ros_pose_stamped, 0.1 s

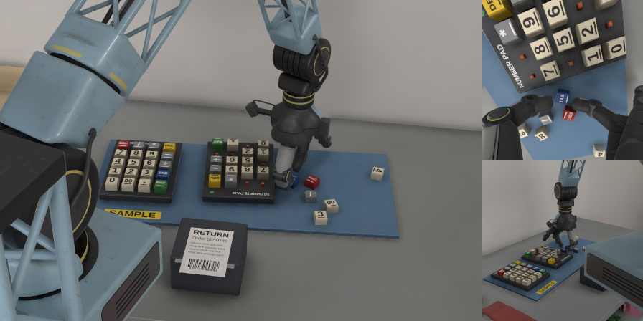R 720 -109 31, 1 0 -100, 100 1 1, 30, tips 0 -28 158, 30 125 157, 0 26 160, -30 125 157. Camera -520 -524 998, 75 32 -58, 41 -91 3
pose: {position: {x: 0.7197, y: -0.1086, z: 0.0313}, orientation: {x: 0.702, y: 0.712, z: 0.006, w: 0.003}}
gripper: {position: 0.0302}
thumb: {thumb_x: 0.0000, thumb_y: -0.0279, thumb_z: 0.1578}
index: {index_x: 0.0303, index_y: 0.1248, index_z: 0.1567}
middle: {middle_x: 0.0000, middle_y: 0.0256, middle_z: 0.1600}
ring: {ring_x: -0.0303, ring_y: 0.1246, ring_z: 0.1571}

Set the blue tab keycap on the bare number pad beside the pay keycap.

pose: {position: {x: 0.7212, y: -0.1081, z: 0.0262}, orientation: {x: 0.701, y: 0.713, z: 0.006, w: 0.003}}
gripper: {position: 0.0282}
thumb: {thumb_x: 0.0000, thumb_y: -0.0269, thumb_z: 0.1578}
index: {index_x: 0.0303, index_y: 0.1251, index_z: 0.1567}
middle: {middle_x: 0.0000, middle_y: 0.0236, middle_z: 0.1600}
ring: {ring_x: -0.0303, ring_y: 0.1243, ring_z: 0.1574}
